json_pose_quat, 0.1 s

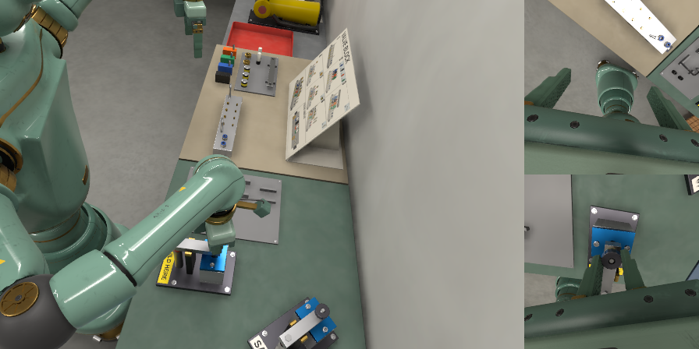R 488 -314 1010, 0 0 -100, 13 -99 0, 27. L 466 240 1146, 0 0 -100, 17 -98 0, 110. Base. Camera 447 -652 1653, 20 61 -76, 98 -16 13
{"right": {"position": [0.488, -0.314, 1.010], "rotation": [0.002, -0.998, -0.067, 0.000], "gripper": 0.027}, "left": {"position": [0.466, 0.240, 1.146], "rotation": [0.001, 0.996, 0.087, -0.001], "gripper": 0.110}, "base": [0.000, 0.000, 0.000]}

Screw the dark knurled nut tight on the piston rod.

{"right": {"position": [0.488, -0.315, 1.010], "rotation": [0.002, -0.983, 0.185, 0.000], "gripper": 0.000}}
